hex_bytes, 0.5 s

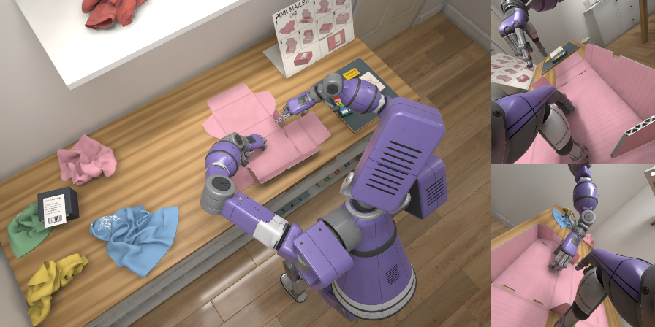R 202 1264 752, -22 97 9, -91 -17 -39, 72, tips 16 -12 123, 15 106 124, 6 44 74, -10 41 66. L 60 1375 644, 0 100 1, -80 1 -60, 70, tips 15 -4 124, 21 -89 125, 4 -90 125, -13 -90 122. Base. Camera 2212, 2 92 40, 100 -2 0

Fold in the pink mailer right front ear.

A397437DE74E7E6A565497F485281C7F37AC81580080080080080080080080080080080080043D800800800800800800800800800800800800800800800
